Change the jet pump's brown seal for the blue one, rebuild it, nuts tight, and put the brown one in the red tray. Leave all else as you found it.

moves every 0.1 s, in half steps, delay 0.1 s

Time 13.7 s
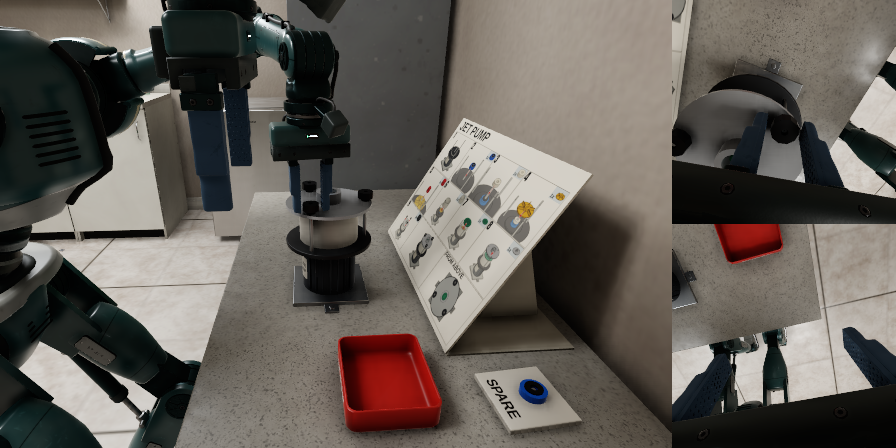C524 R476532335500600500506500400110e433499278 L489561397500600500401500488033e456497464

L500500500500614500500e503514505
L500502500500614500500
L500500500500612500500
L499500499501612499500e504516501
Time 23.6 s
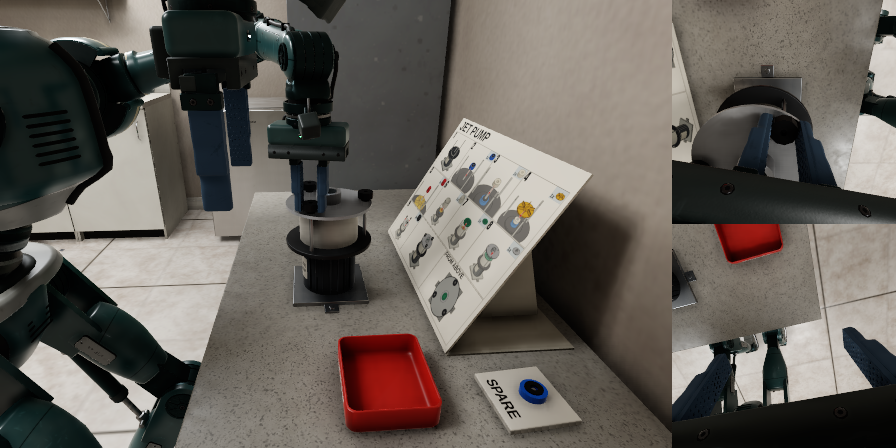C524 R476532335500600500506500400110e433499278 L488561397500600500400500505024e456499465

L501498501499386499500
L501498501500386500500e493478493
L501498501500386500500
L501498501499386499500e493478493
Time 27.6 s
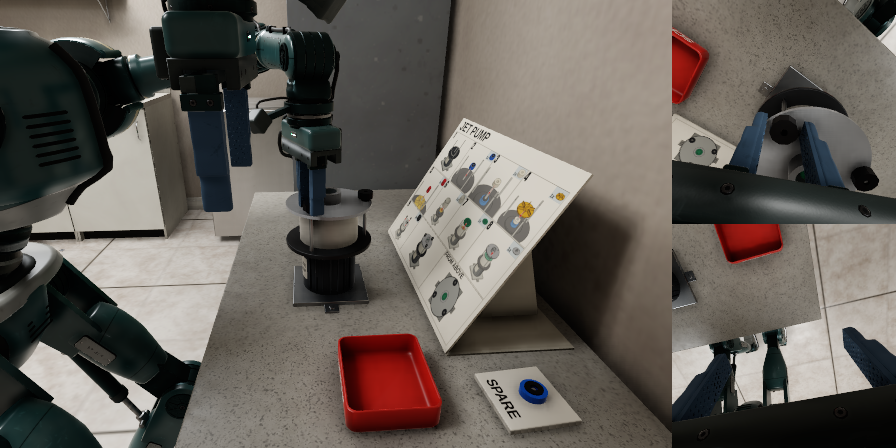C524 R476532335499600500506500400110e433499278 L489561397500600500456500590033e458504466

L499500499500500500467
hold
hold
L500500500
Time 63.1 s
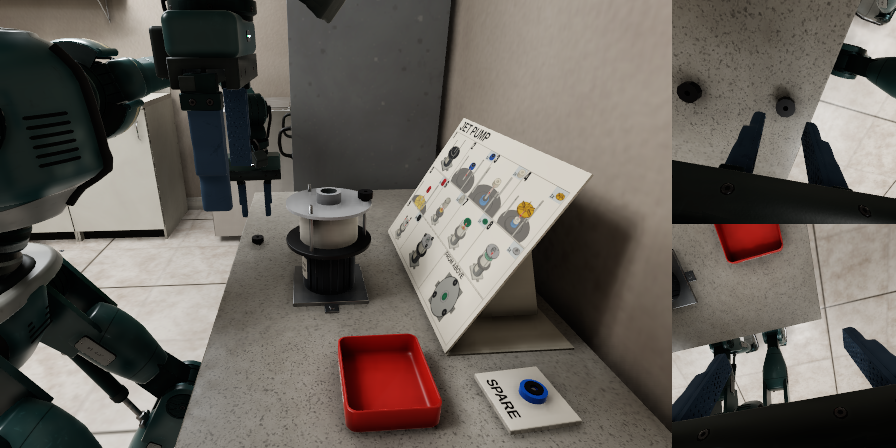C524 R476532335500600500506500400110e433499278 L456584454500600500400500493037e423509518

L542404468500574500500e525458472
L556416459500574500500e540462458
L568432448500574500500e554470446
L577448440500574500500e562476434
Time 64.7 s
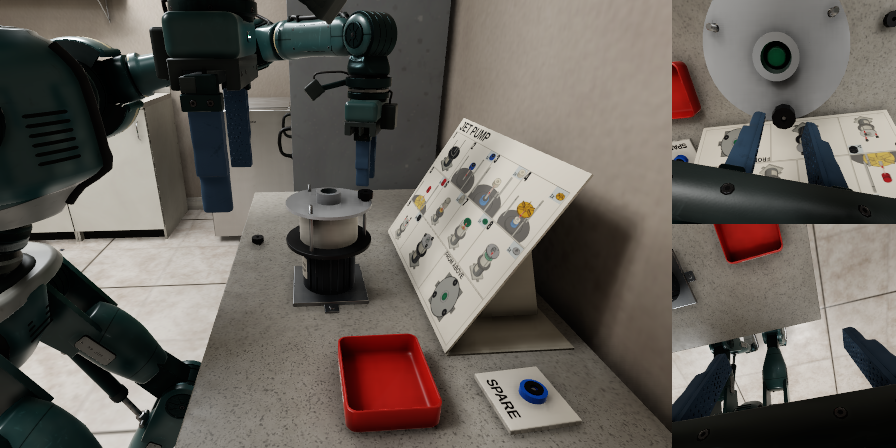C524 R476532335500600500506500400110e433499278 L510555412500600500526500597037e457503466

L501506499500514500500
L501512499500528500500
L500524500500526500500
L500532500500516500500
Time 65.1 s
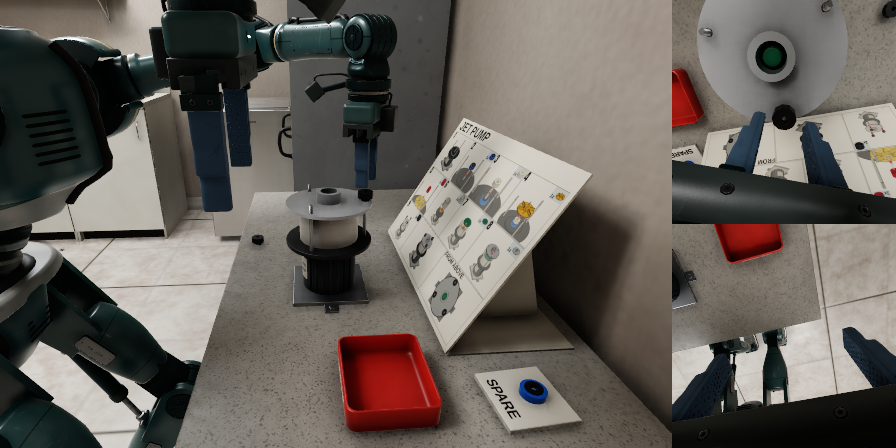C524 R476532335500600500506500400110e433499278 L511556412500600500536500593037e458504466

L500528500500508500500
L500518500
L501508501
hold
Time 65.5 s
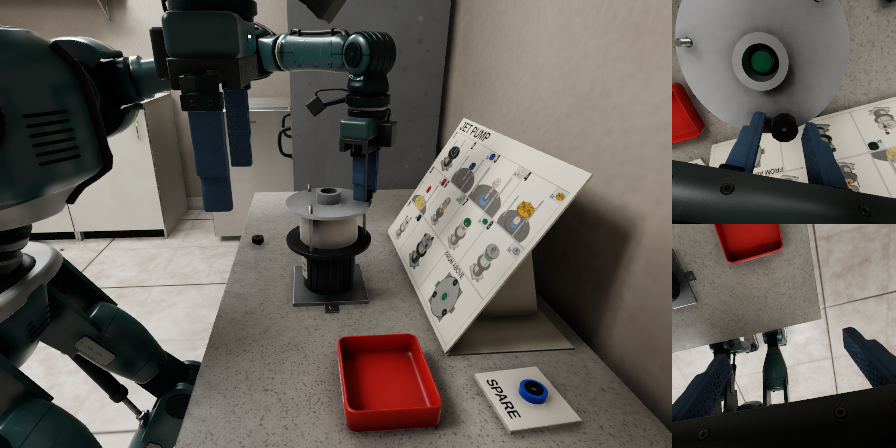C524 R476532335499600500506500400110e433499278 L511561412500600500543500590037e458507466

hold
L499500499500500500463
hold
L500500500
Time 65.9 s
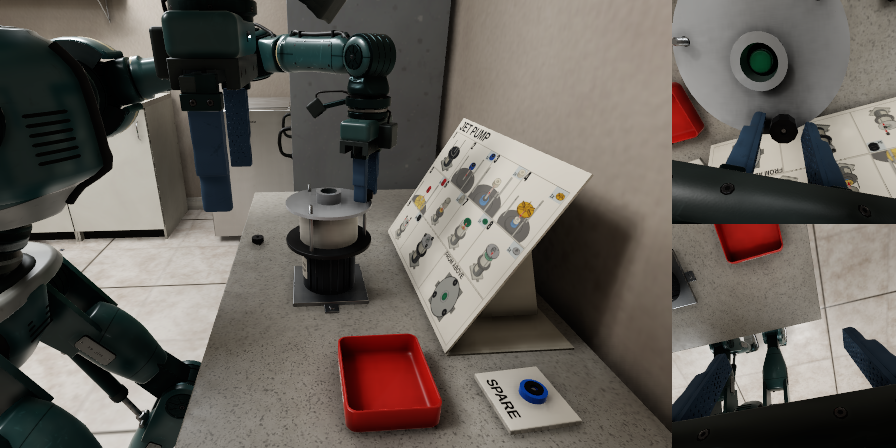C524 R476532335500600500506500400110e433499278 L511562412500600500543500590032e458507466

hold
hold
hold
L500500500500454500500e498488496
L500500500500406500500
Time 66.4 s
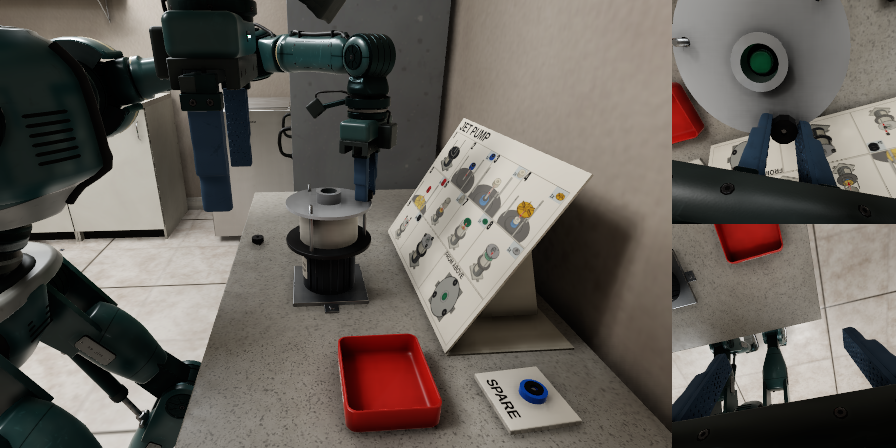C524 R476532335500600500506500400110e433499278 L511562412500600500543500590024e458507466

L500500500500388500500
L500500500500388500500e498490496
L500500500500386500500
L500500500500386500500
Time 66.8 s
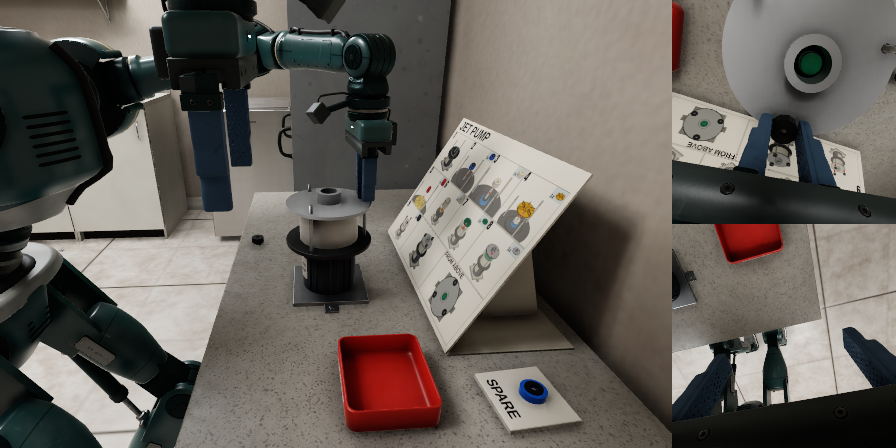C524 R476532335500600500506500400110e433499278 L511562412500600500460500592024e458504465

L500500500499386499500e497488500
L500500500499386499500
L501498501499386499500e497486497
L501498501497386500500
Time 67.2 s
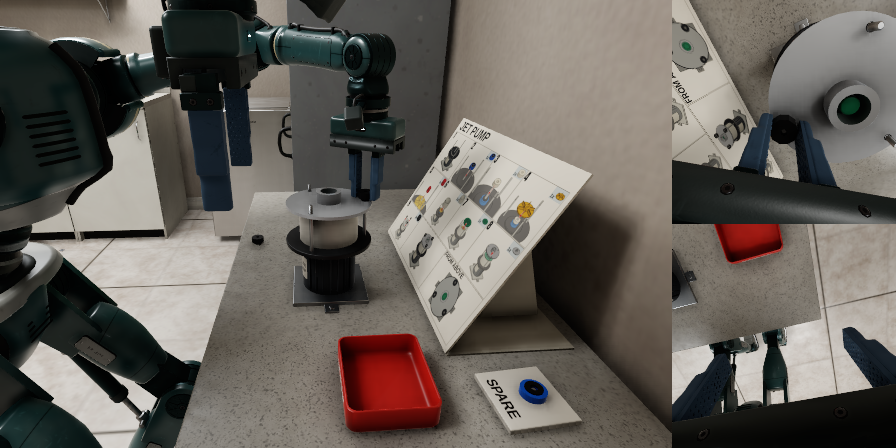C524 R476532335500600500506500400110e433499278 L511562412500600500409500541024e457503465

L501498501499386499500e497486497
L501498501499386499500
L500498500500386500500e497484492
L500498500500386500500
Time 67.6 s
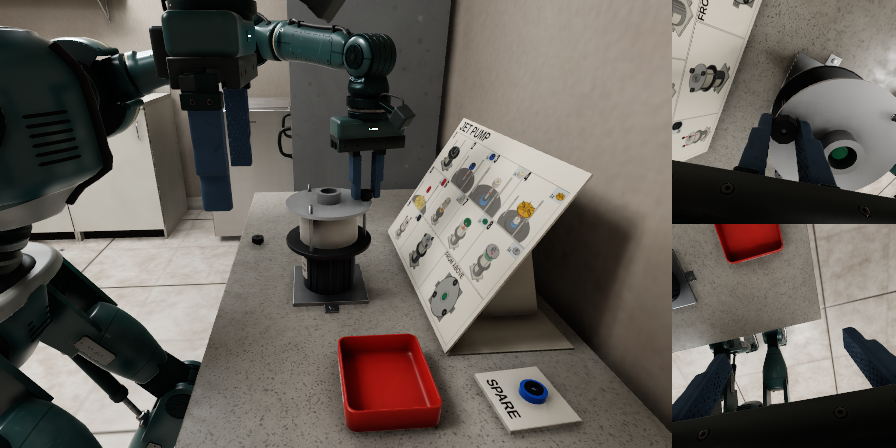C524 R476532335500600500506500400110e433499278 L511562412500600500413500451024e457499464

L500498500500388500500
L500498500499388499500e497484495
L500498500499386499500
L500498500500386500500e495482490
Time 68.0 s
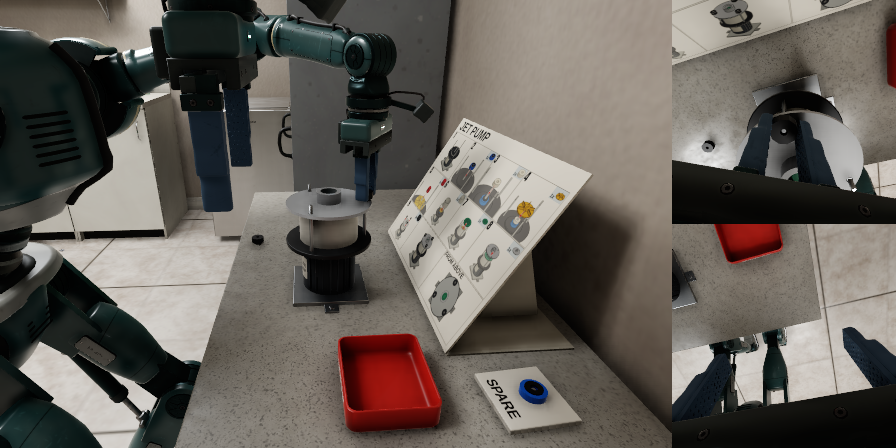C524 R476532335499600500506500400110e433499278 L511562412500600500468500405024e456497463

L500498500500386500500
L500498500499386499500e494482492
L501498499499386499500
L501498499499386499500e495484488
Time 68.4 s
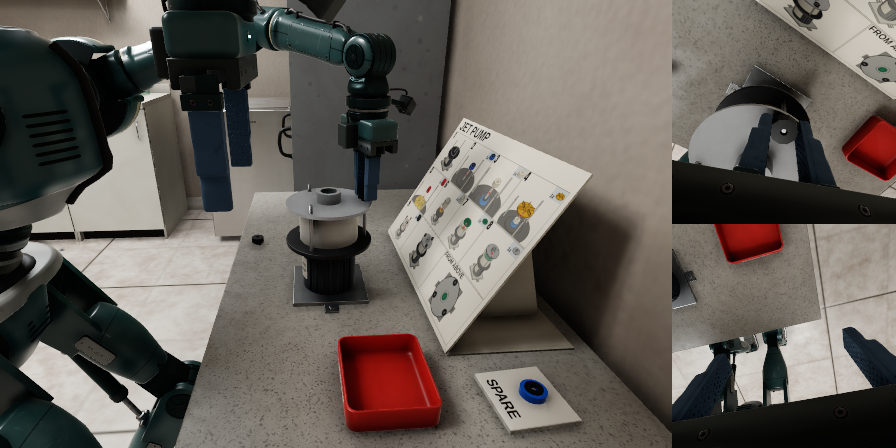C524 R476532335499600500506500400110e433499278 L511562412500600500549500413024e455494461

L501498499497386500500
L501498499497386500500e499496499
L501498499499386499500
L501498499499394499510
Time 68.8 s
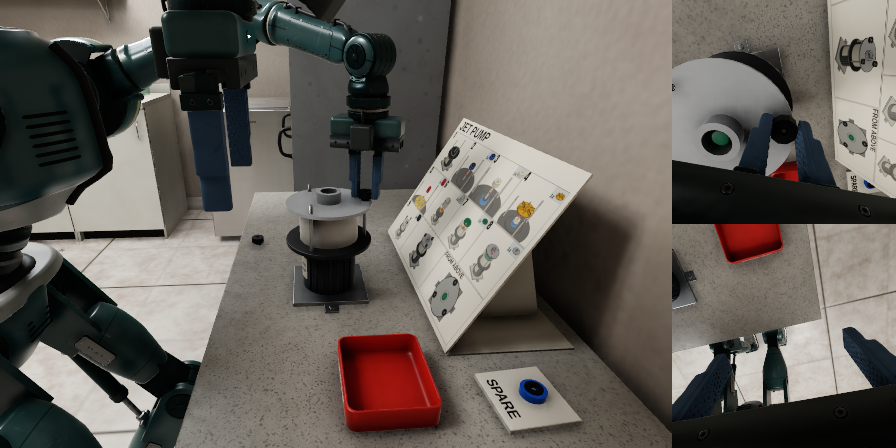C524 R476532335500600500506500400110e433499278 L510562412499600500599501489023e454491459

L501498499499434499500
L503498500499476499500
hold
L500500500500508500500
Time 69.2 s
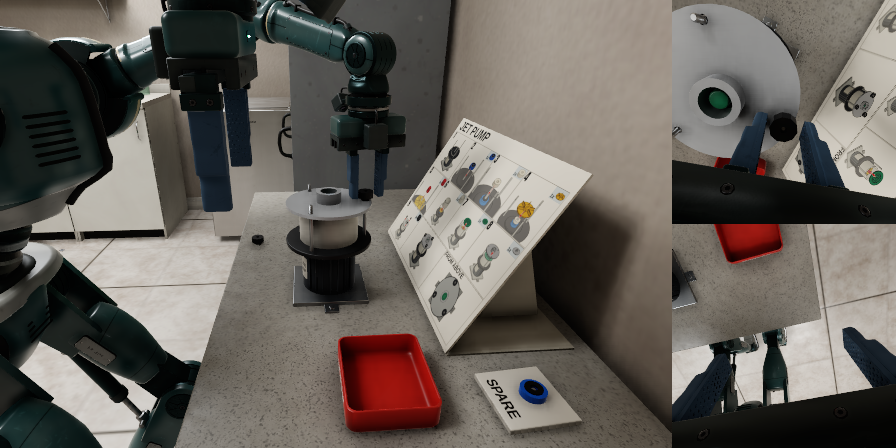C524 R476532335500600500506500400110e433499278 L511561412500600500596500529033e454491459

L499500499500546500500e501502501
L500502500501588499500
L500502500503610500500
L499502501501614501500e506516508
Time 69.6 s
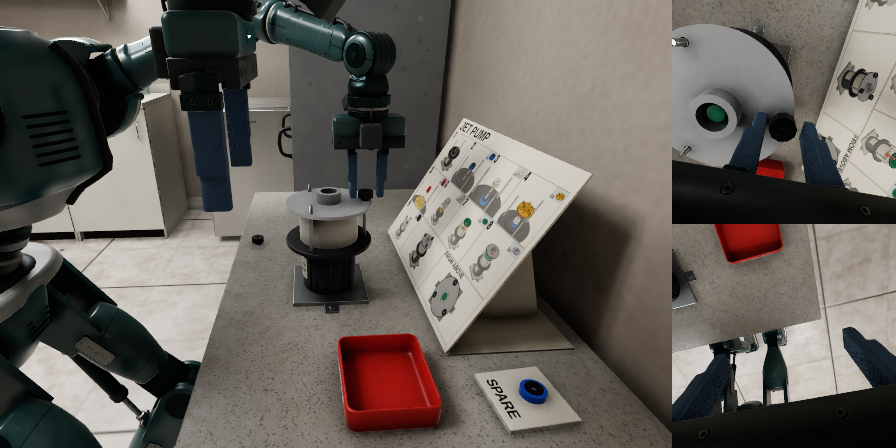C524 R476532335500600500506500400110e433499278 L511561412500600500600500496033e454492460

L500500500501614501500
L500500500500614500500
L500500500500612500500e505514510
L499500501500612500500
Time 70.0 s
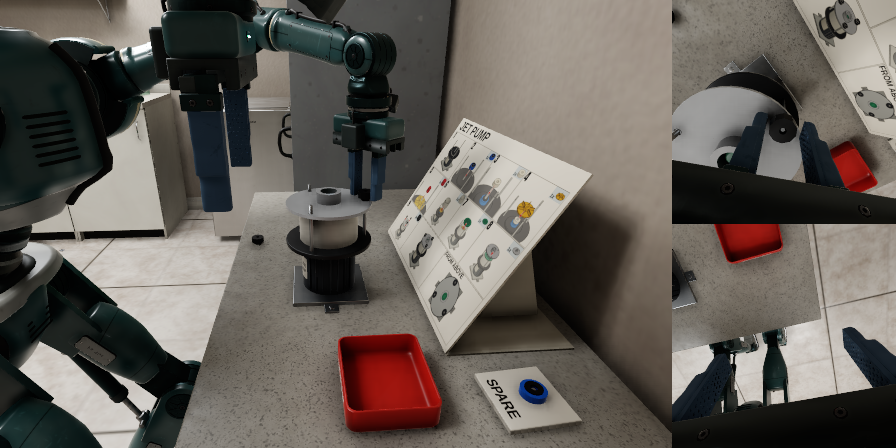C524 R476532335500600500506500400110e433499278 L511562412500600500564500423033e455496462

L500500500503614500500e503514505
L500502500503614500500
L499502499500614500500e504508501
L500500500500614500500
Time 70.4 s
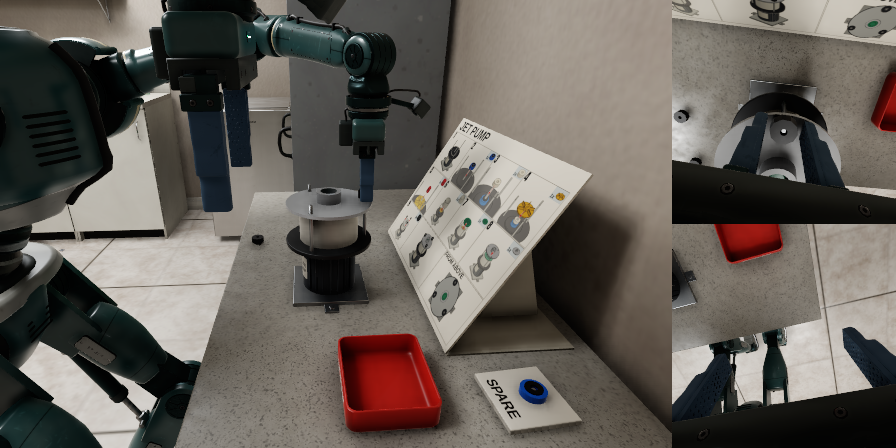C524 R476532335499600500506500400110e433499278 L511562412500600500486500401033e456499464

L500500500500614500500
L500500500501612501500
L500500500501612501500e501510501
L500500500500614500500
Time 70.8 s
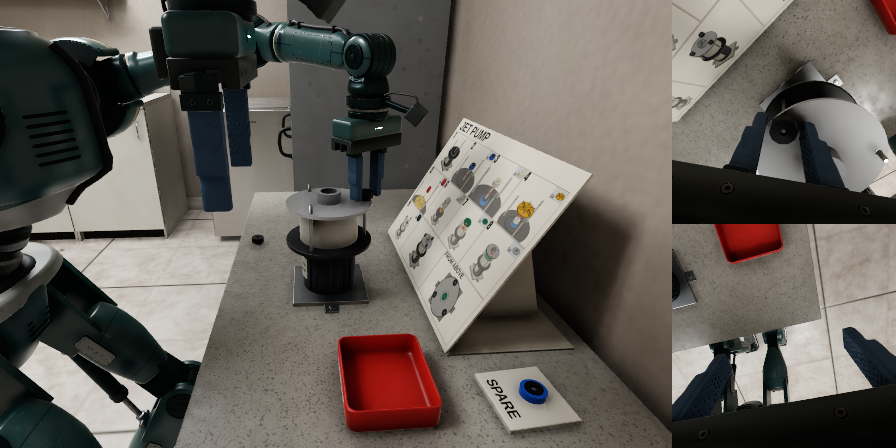C524 R476532335499600500506500400110e433499278 L511561412500600500412500453033e457502465

L500500500501614499500e502508504
L499502501501614499500
L500500500500614500500e501506501
L500502500501614501500
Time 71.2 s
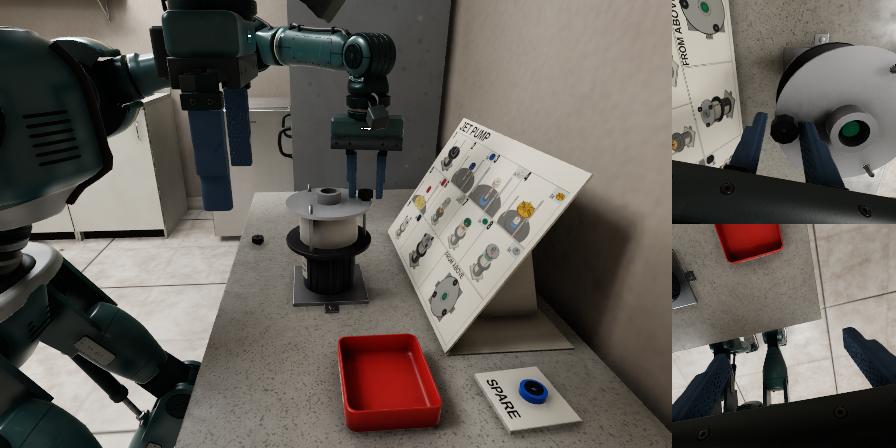C524 R476532335500600500506500400110e433499278 L511561412500600500403500524033e458504466

L501500499500614500500
L500500500500614500500e503506500
L500500500500612500500
L499500499500612500500
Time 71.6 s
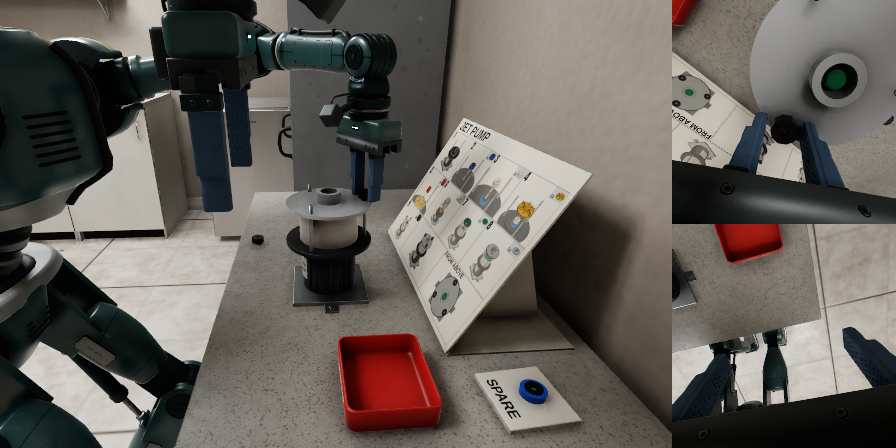C524 R476532335499600500506500400110e433499278 L511562412500600500463500593033e458506466

L500500500500614500500
L501500501500606500500e500506503
L500500500500568500500
hold
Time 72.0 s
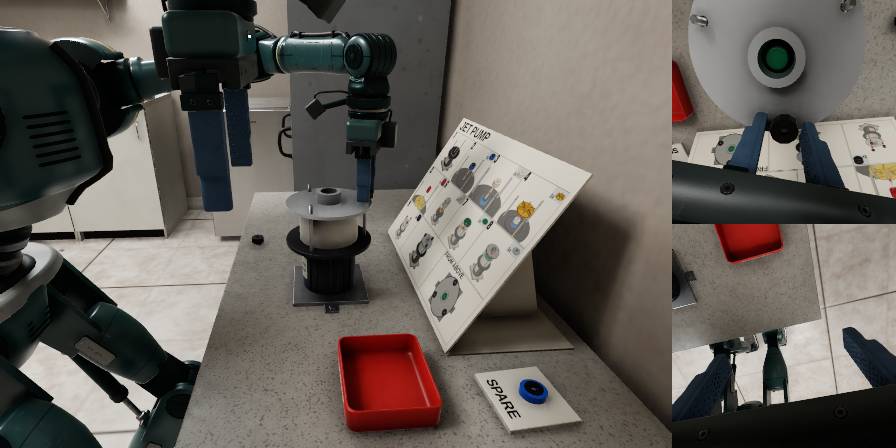C524 R476532335500600500506500400110e433499278 L511562412500600500532500595033e458508466

hold
L500500500500500500467
hold
hold
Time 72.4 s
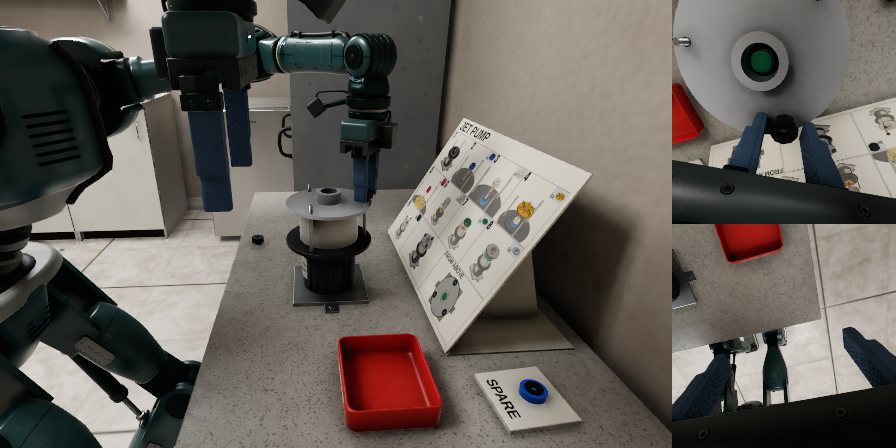C524 R476532335500600500506500400110e433499278 L511562412500600500543500590033e458508466

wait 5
L499500499
hold
hold
L499500499500454500500
L499500499500406500500e499492499
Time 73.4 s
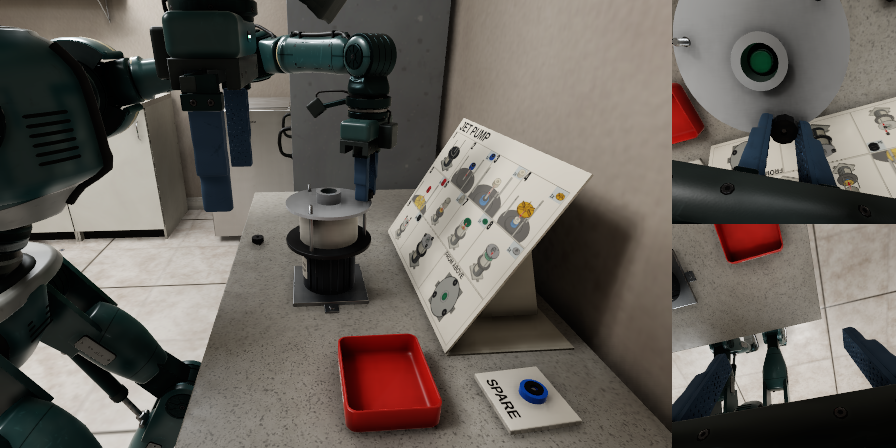C524 R476532335499600500506500400110e433499278 L511562412500600500540500592024e458508466

L499500499500386500500
L499500499500386500500e497488497
L499500499500386500500
L499500499500386500500
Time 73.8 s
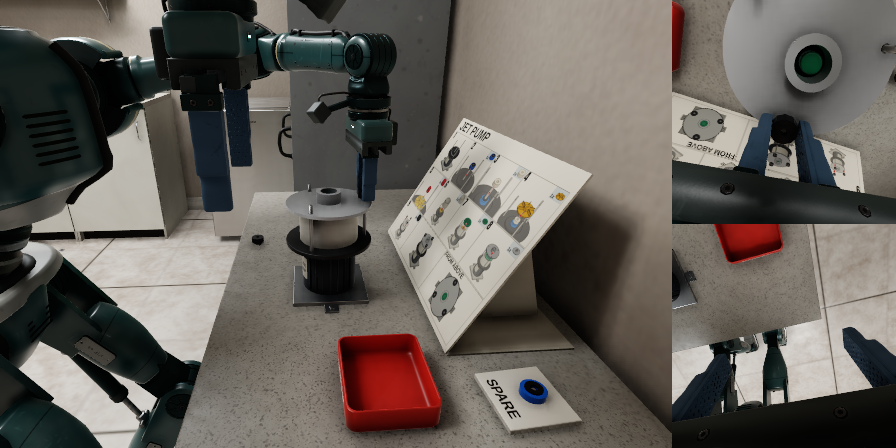C524 R476532335499600500506500400110e433499278 L511562412500600500470500595024e458506466

L499500499499386499500e500492500
L499500499499388499500
L499500499499388499500e499488499
L499500499500386500500
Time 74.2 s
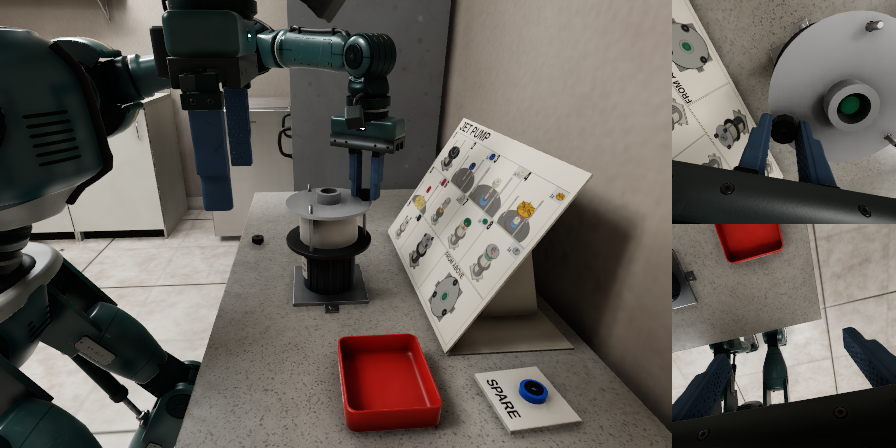C524 R476532335500600500506500400110e433499278 L511562412500600500405500532024e458504465

L499500499500386500500e497484495
L499500499500386500500
L499500499499386499500
L500500500499386499500e496486499
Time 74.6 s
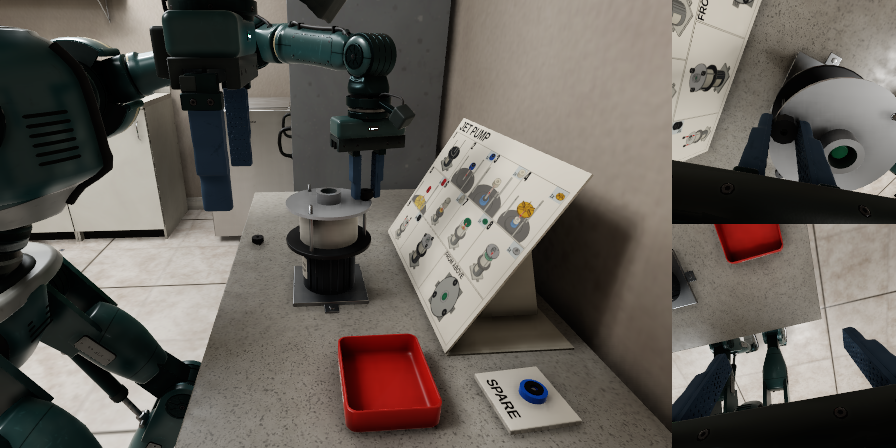C524 R476532335500600500506500400110e433499278 L511562412500600500408500460024e457502465

L500500500500386500500
L500500500500386500500e497486492
L500500500500386500500
L501500499499388499500e495484493
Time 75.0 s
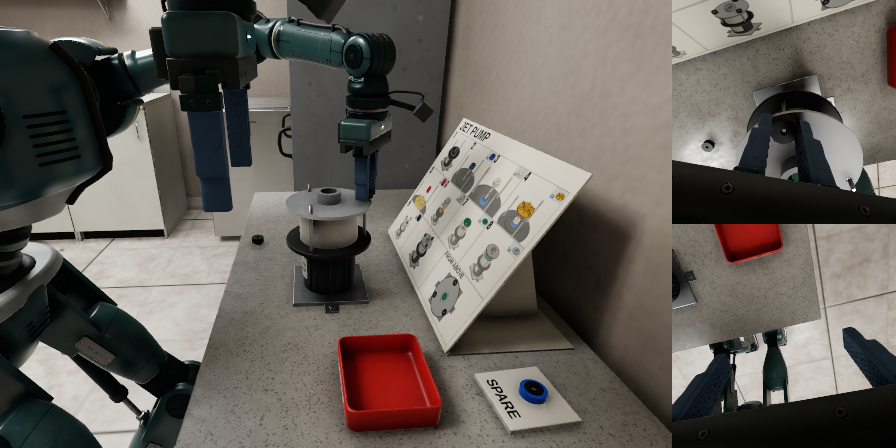C524 R476532335499600500506500400110e433499278 L511562412500600500469500405024e456499464

L501500499499386499500
L501500499497386500500
L501500499497386500500e495484493
L501498499499386499500
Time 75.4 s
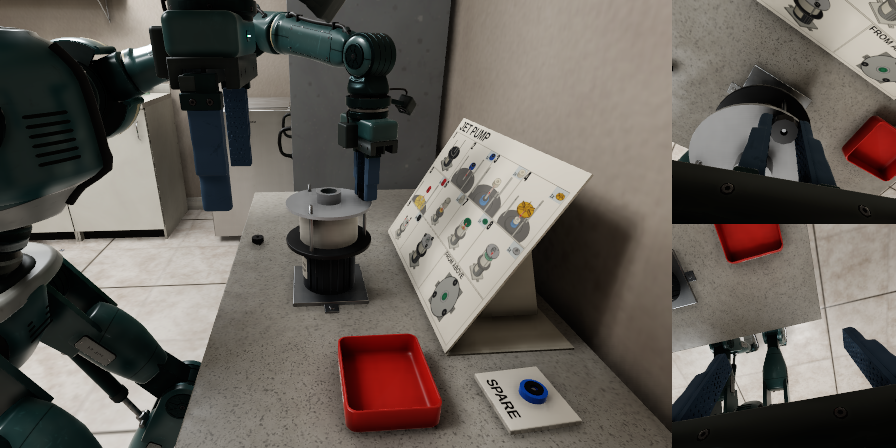C524 R476532335500600500506500400110e433499278 L510562412500600500549501413024e456496462

L501498499499386499500
L501498499499388499500e492482491
L501498499499388499500
L501498499500394497510
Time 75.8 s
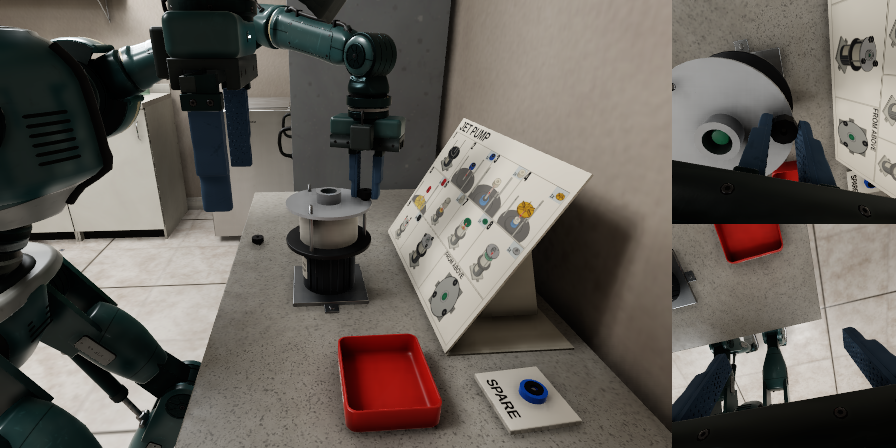C524 R476532335499600500506500400110e433499278 L510562412499600500598501478023e455493460

L501498499500432497500
L500500500500474500500
hold
L500500500500508500500e498496496
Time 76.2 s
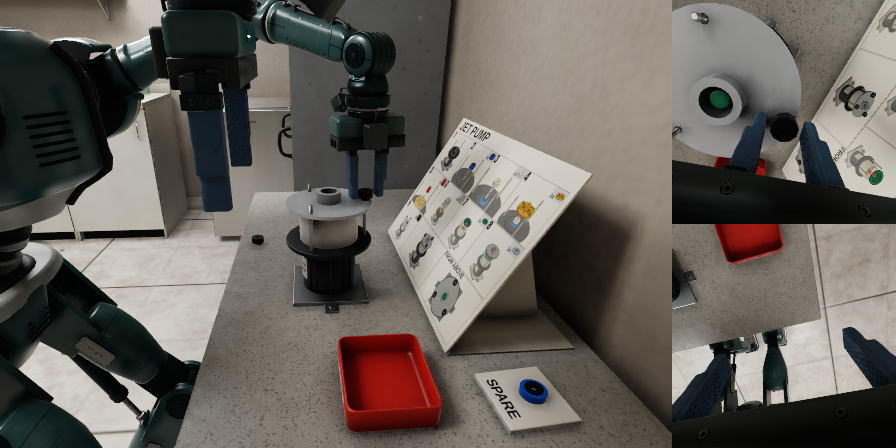C524 R476532335500600500506500400110e433499278 L510562412500600500596500529033e454491459

L500500500500548500500e500500503
L500500500500590500500
L500502503501608499500
L499502501501612499500e506516511
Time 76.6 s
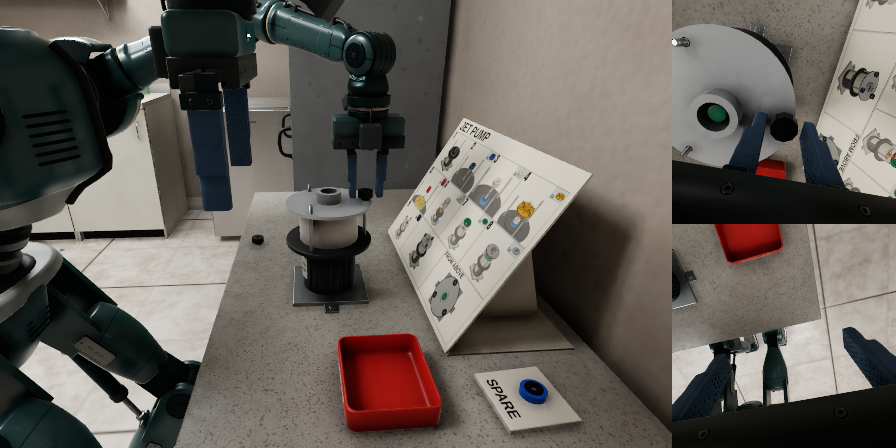C524 R476532335500600500506500400110e433499278 L511561412500600500600500496033e454492460

L500500500501614501500
L500500500501614501500e504514504
L500500500500614500500
L500500500500614500500
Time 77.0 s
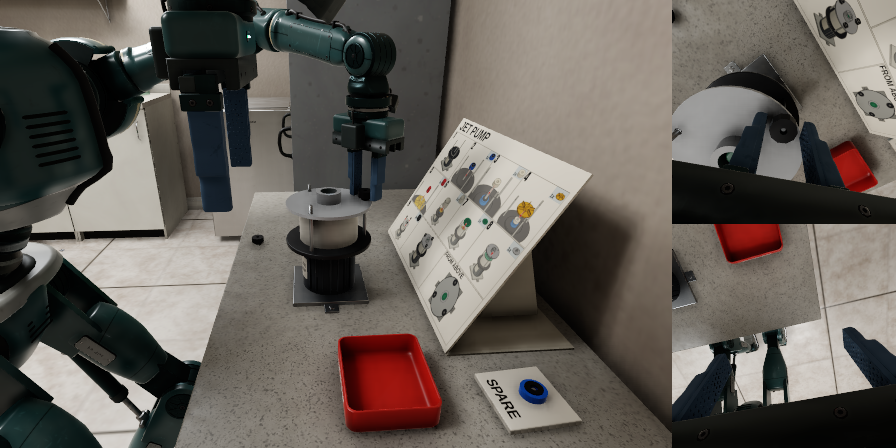C524 R476532335499600500506500400110e433499278 L511562412500600500564500423033e455495462

L500502500503612500500e504514504
L500502500501612499500
L499500499500614500500e503510505
L499500501501614501500
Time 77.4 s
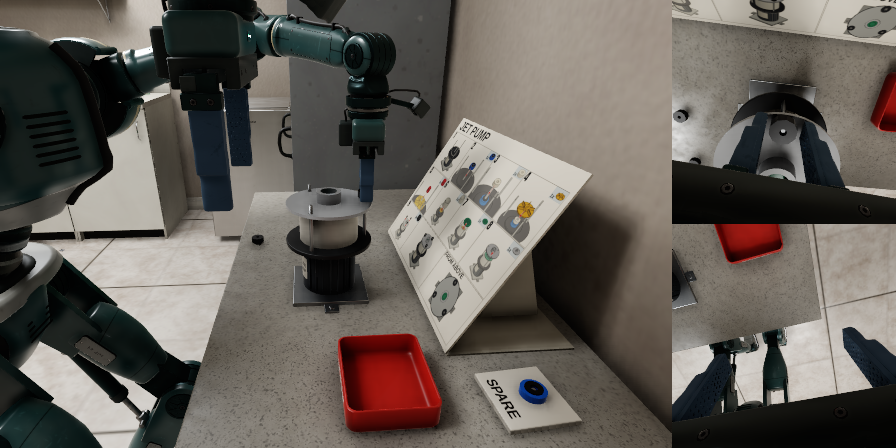C524 R476532335500600500506500400110e433499278 L511562412500600500486500401033e456498464

L500500500501614501500
L500502500500614500500e504514504
L500500500500612500500
L500500500501612499500e503510503
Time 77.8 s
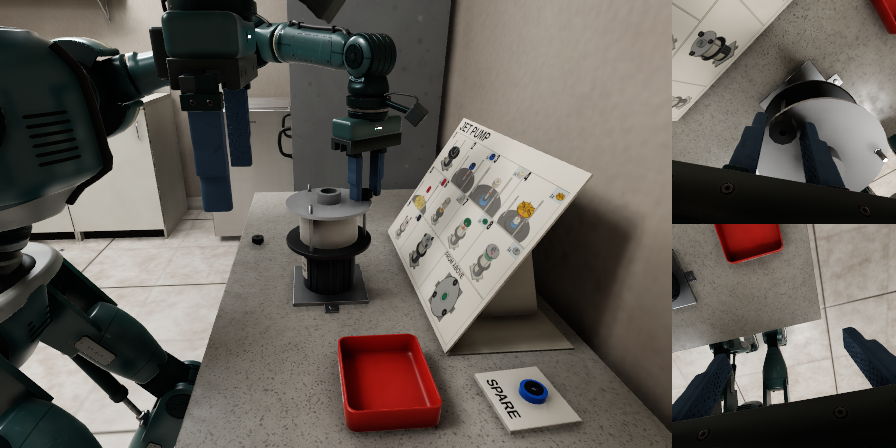C524 R476532335500600500506500400110e433499278 L511562412500600500412500453033e457502465

L500500500501614499500
L500500500500614500500e501506501
L500502500501614501500
L500500500500614500500
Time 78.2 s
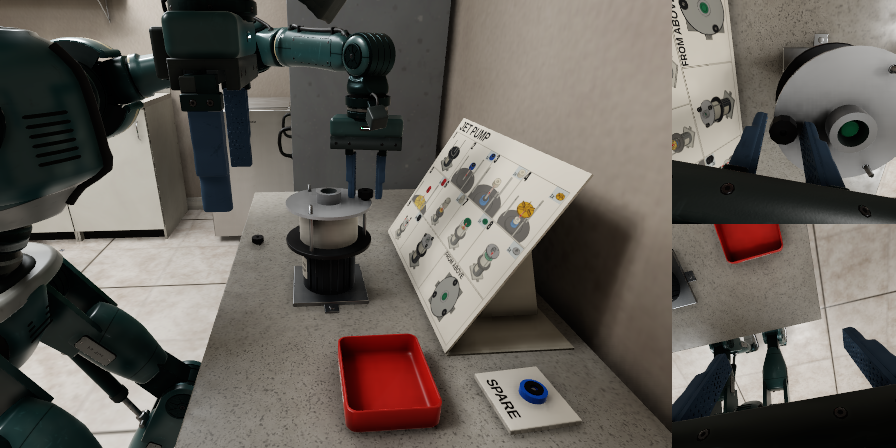C524 R476532335499600500506500400110e433499278 L511562412500600500406500534033e458504465

L499500499500614500500e503510503
L500500500500614500500
L500500500501614499500e503506500
L500502500500612500500
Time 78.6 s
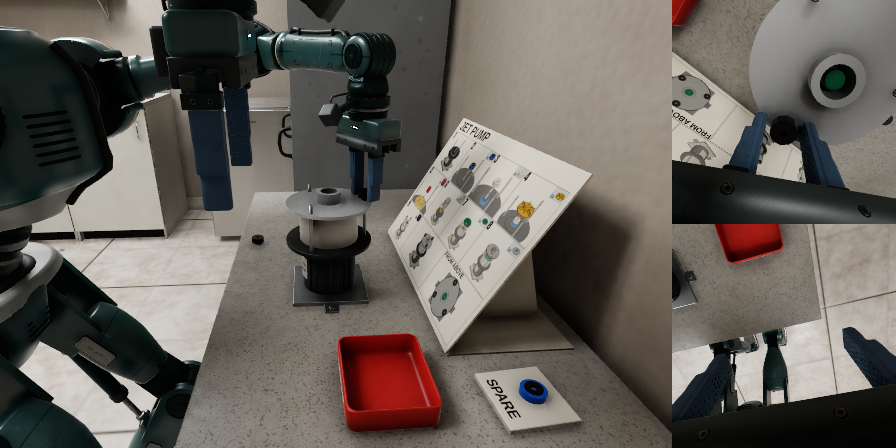C524 R476532335500600500506500400110e433499278 L511562412500600500463500593033e458506466

L500500500500612500500e501502499
L500500500500606500500
L500498500501568499500
hold
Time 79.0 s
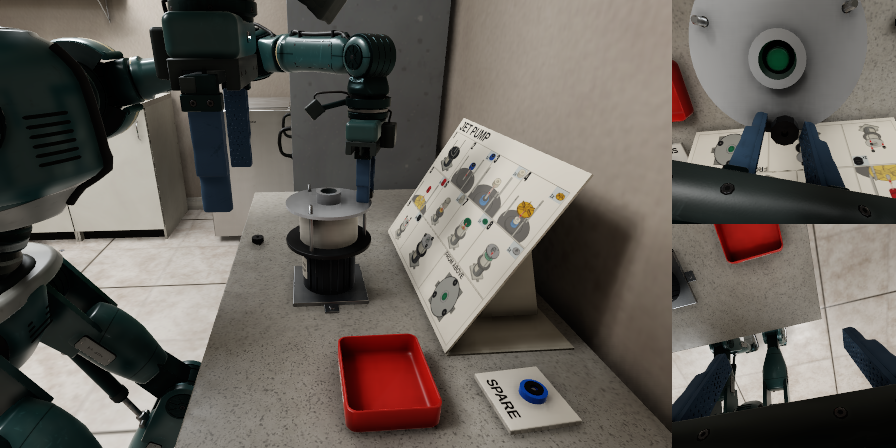C524 R476532335499600500506500400110e433499278 L511562412500600500532500595033e458507466

L500500500500504500500
L500500500500500500466
hold
hold
